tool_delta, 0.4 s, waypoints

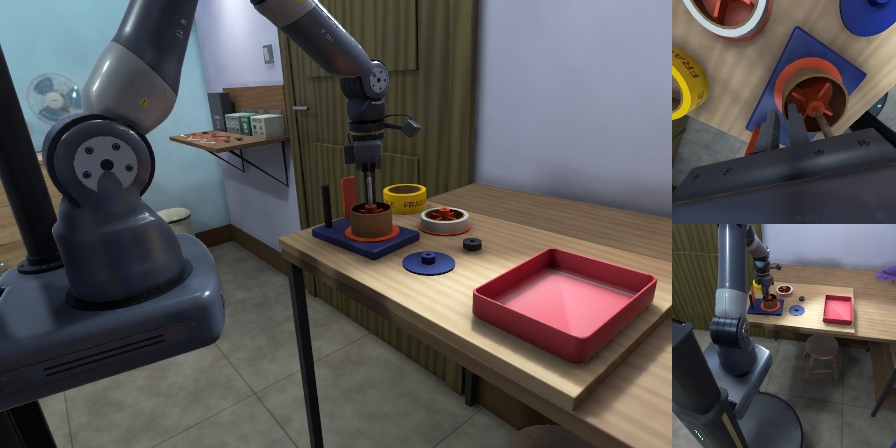R 50 241 790, 0 100 0, -8 0 -100, 14. Base. Camera 1134, -3 34 94, 100 8 0

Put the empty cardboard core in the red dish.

R500500500500500500494 B500500500
